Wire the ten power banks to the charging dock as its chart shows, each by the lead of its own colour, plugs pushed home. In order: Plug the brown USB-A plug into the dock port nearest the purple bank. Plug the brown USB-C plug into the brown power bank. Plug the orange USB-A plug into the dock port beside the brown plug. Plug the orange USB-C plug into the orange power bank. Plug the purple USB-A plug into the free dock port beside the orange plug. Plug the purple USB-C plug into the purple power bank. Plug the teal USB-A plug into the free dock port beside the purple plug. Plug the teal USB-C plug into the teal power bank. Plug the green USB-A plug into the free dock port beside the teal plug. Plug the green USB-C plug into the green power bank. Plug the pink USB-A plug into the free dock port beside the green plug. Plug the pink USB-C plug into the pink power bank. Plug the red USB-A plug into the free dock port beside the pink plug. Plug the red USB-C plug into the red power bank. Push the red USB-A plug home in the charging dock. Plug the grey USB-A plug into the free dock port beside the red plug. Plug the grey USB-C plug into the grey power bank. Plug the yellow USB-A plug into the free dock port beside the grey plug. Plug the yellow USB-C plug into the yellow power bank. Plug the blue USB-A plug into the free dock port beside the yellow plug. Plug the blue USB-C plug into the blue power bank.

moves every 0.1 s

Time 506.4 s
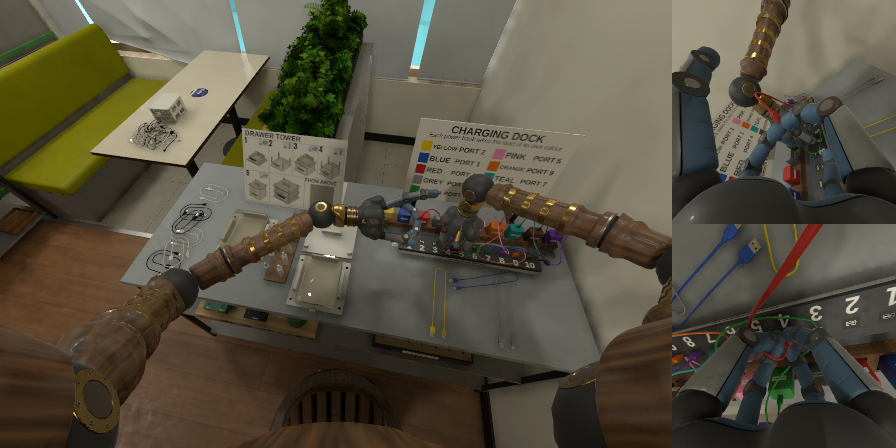C554 R602706376509600499469504595004t500490677i512497680m497513679r489499678e649599294 L557650360600500491491500400000t500508661i615500677m500492661r385500677e401648306 E500554

R499509499
R499510499
R499510498
R499509498
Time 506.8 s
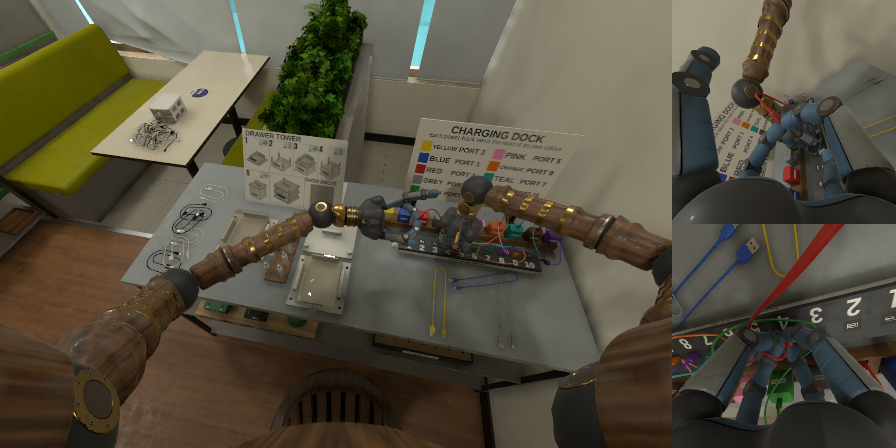C554 R602707377509600499469504595004t500490677i512497680m497513678r489499678e648600295 L557650360600500491491500400000t500508661i615500677m500492661r385500677e401648307 E500554

R499508498
R499506499
R499502499
R499499498
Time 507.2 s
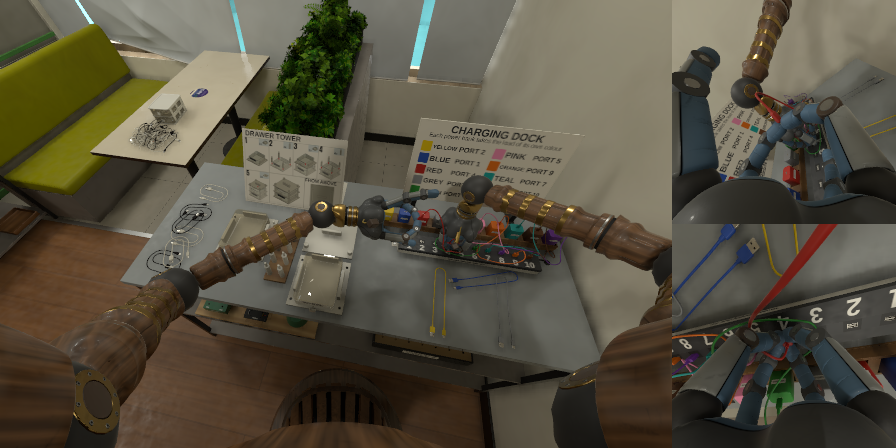C554 R602707377509600499469504595004t500490677i512497680m497513678r489499678e648600295 L557651360600500491491500400000t500508661i615500677m500492661r385500677e401648307 E500554

R499498498
R499497498
hold
Rt500507496i483503490m503485492r513501492
R499498499
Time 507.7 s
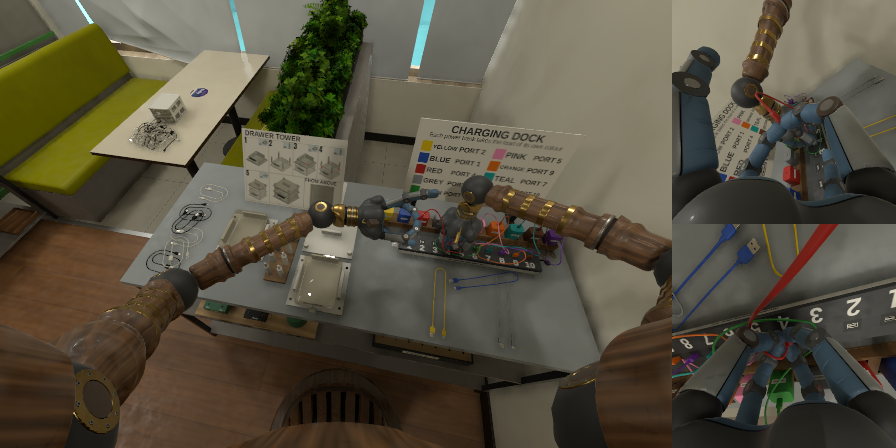C554 R602707376509600499469504595004t500490677i512497680m497513679r489499678e648600294 L556650360600500491491500400000t500508661i615500677m500492661r385500677e400648306 E500554

Re498497505
hold
hold
Rt500506497m503486492r513501493
Rt500498499i493503494m503494495r504501496
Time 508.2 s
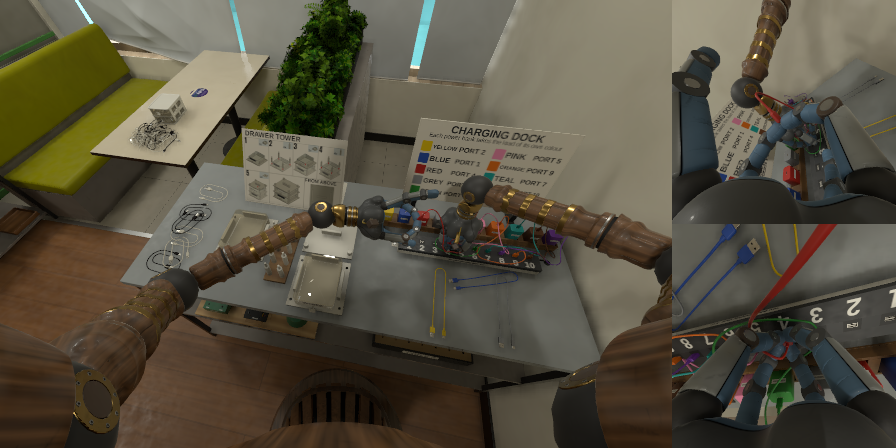C554 R602707376509600499469504595005t500490677i513497680m497514679r488499678e648599294 L557651360600500491491500400000t500508661i615500677m500492661r385500677e401648306 E500554

Rt500482503i512503499m503511499r487501500
Rt500478502i524503501m503524501r478501500
Rt500474503i525503500m502524501r475500502
Rt500481500i519502500
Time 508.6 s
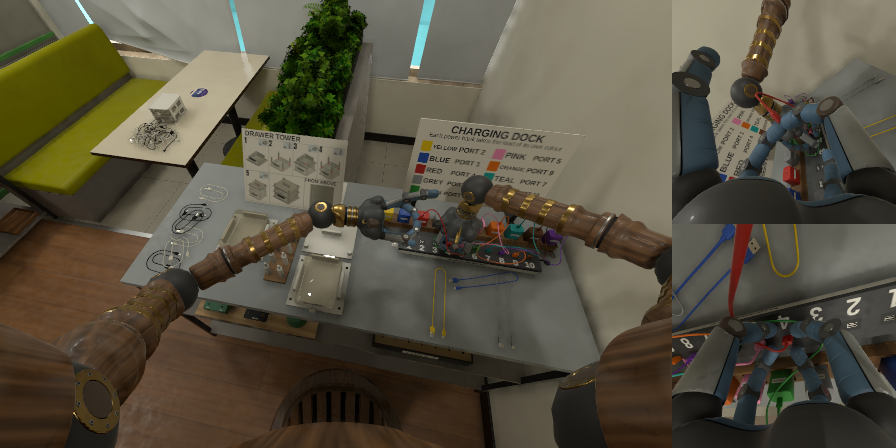C554 R602707376509600499469504595043t500469679i531500680m500532679r471500678e648599294 L556651360600500491491500400000t500508661i615500677m500492661r385500677e401648306 E500554

Rt500486499i508500499m500507500r491500501
Rt500492498i502500500m500501500
hold
R499498498t500502499i496500498m500495498r506500498
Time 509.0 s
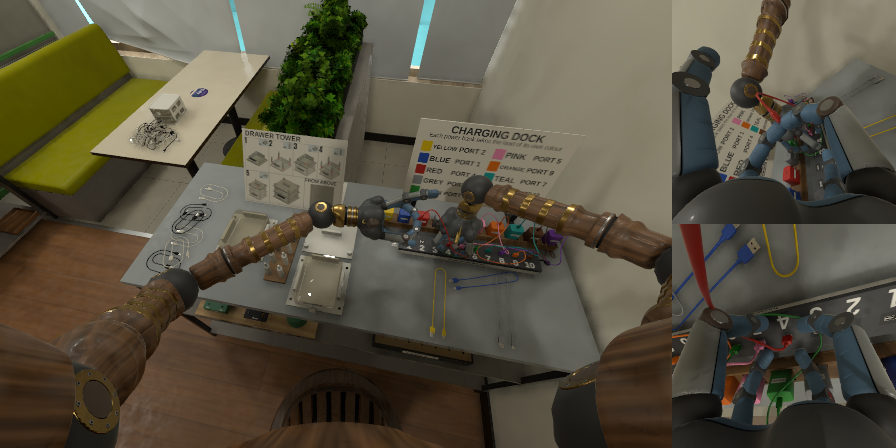C554 R602707376509600499469504595061t500457677i538500679m500538679r462500679e648599294 L557651360600500491491500400000t500508661i615500677m500492661r385500677e401648306 E500554

R499495498t500509498i489500495m500488495r513500495
R499489499t500514497i483500493m500483493r519500492
R499483499t500512497i485500494m500485494r516500493
R499473499r509500496
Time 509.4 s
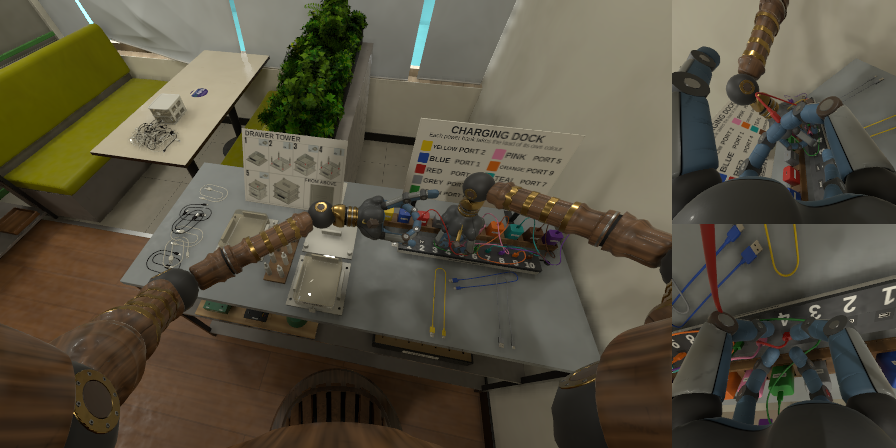C554 R602704376509600499469504595038t500468675i526500674m500525674r477500673e649597294 L557651360600500491491500400000t500508661i615500677m500492661r385500677e401648306 E500554

R500463499t500492504i515500506m500515506r483500506
R501452499t500488506r481500508e507474502 L499499499
R502445499t500489505i515500506e508467502 L499499500
R503439499t500497501 L500501505
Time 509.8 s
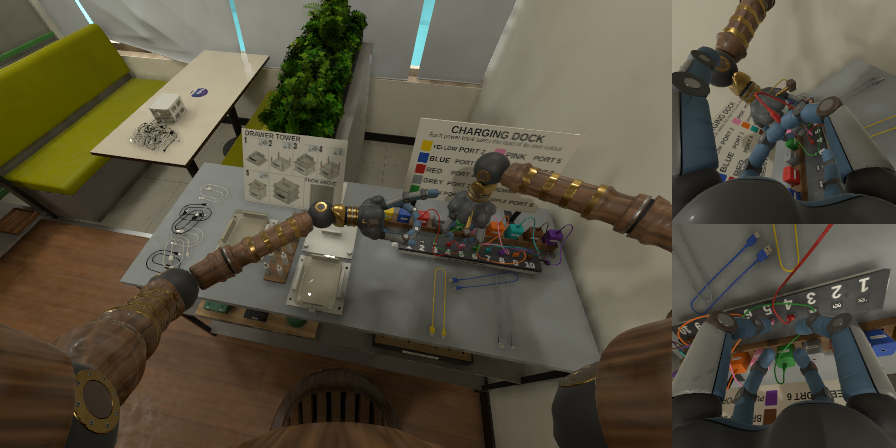C554 R603683376509600499469504595055t500461679i536500678m500535678r465500678e653586293 L557650360600500491491500400000t500508661i615500677m500492662r385500677e401648306 E500554

R504435499t500501500 L501503511
R505433499t500502499r499500500e505464500 L503505517
R505433499e504462500 L504505521
R504434499e503464499 L503506523
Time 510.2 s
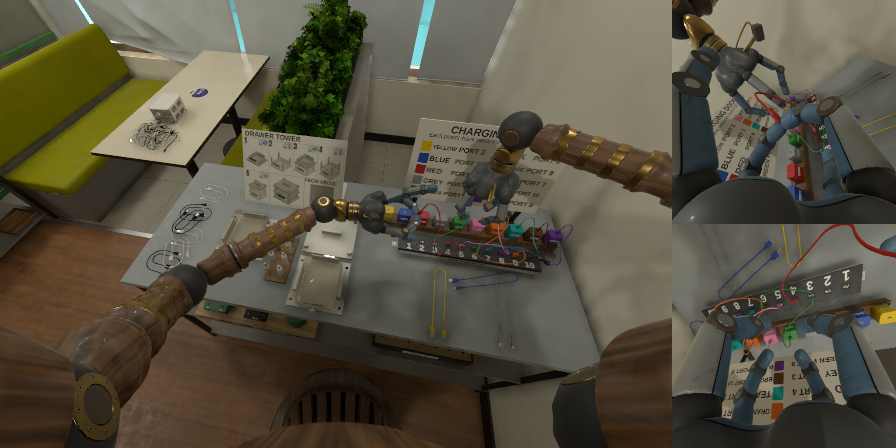C554 R605655376509600499469503595056t500462679i537500679m500537679r463500679e657570290 L558653367600500490490500400000t500508661i615500677m500492662r385500677e406648309 E500554

R502436498499503501500e501469500 L503506524
R494441494500509502500e501474498 L503506523
R484449491501517504500e500480499 L503506520
R474459489501524507500e500488499 L502504515
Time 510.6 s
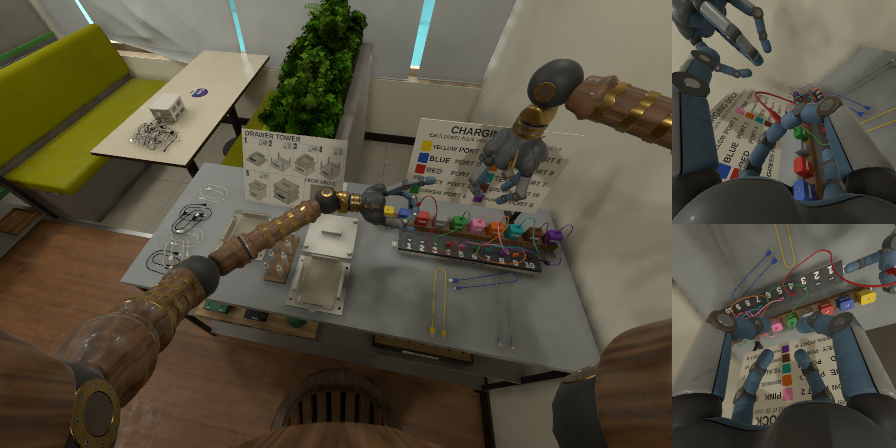C554 R603630374506600500482501598056t500462679i537500679m500537679r463500679e658558288 L560656378600500490490500400000t500508661i615500677m500492662r385500677e413646314 E500554

R468466489501528509500e499493501 L501502509
R464474493501530510500e498499504 L500500504
R461480499500530512500e497503507
R458489506499529513500
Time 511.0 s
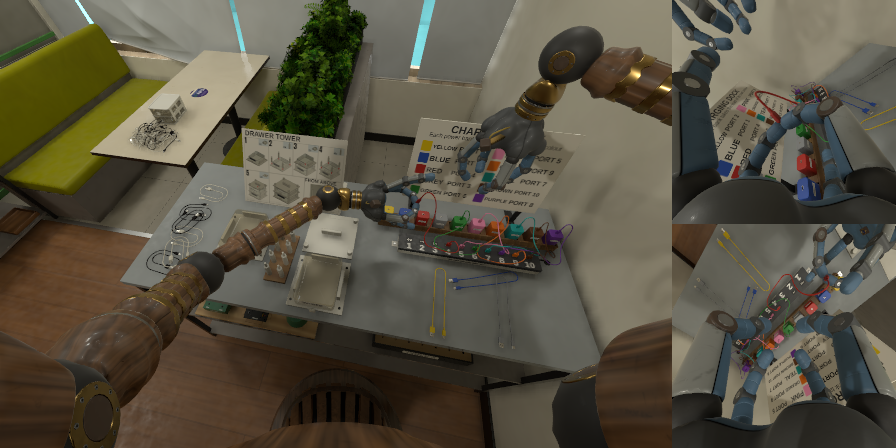C554 R588617371492600502525500597056t500462679i537500679m500537679r463500679e658556288 L561656381600500490490500400000t500508661i615500677m500492662r385500677e415645316 E500554

R455498513498528514500
R457512516497524513500
R463524517497518511500e489526521
R472534511499510507500e491527515 L499499499
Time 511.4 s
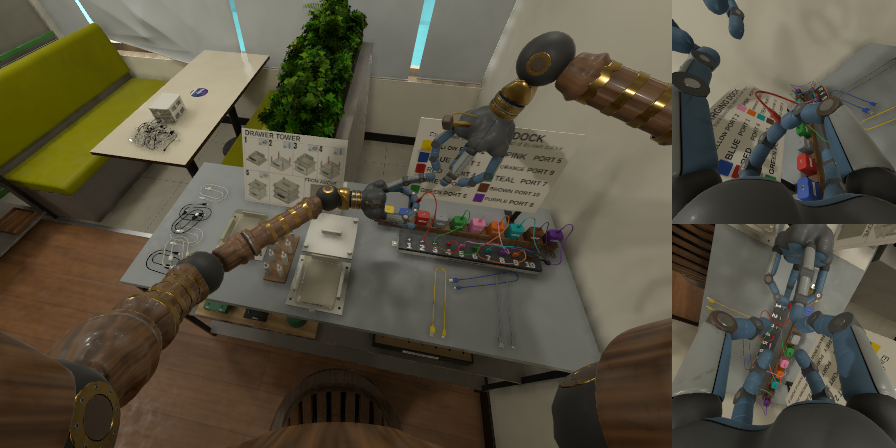C554 R570621378475597503557512582056t500462679i537500679m500537679r463500679e654563296 L561656381600500491491500400000t500508661i615500677m500492662r385500677e415645316 E500554

R481539505500504503500e494527509
R487532500e496521505
R491522499501500501500e496514505
R495510499e498509502
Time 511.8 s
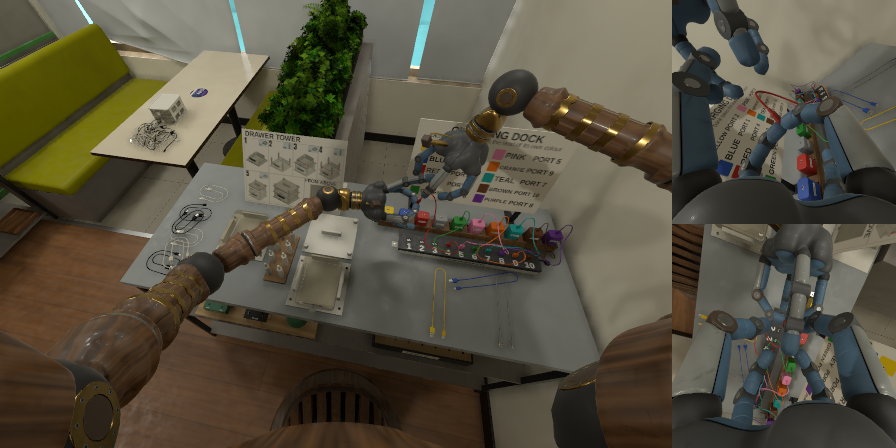C554 R564636380473596504559514579056t500462679i538500679m500537679r463500679e652572298 L561657381600500491491500400000t500508661i615500677m500492662r385500677e415645315 E500554

R498503499
hold
hold
hold
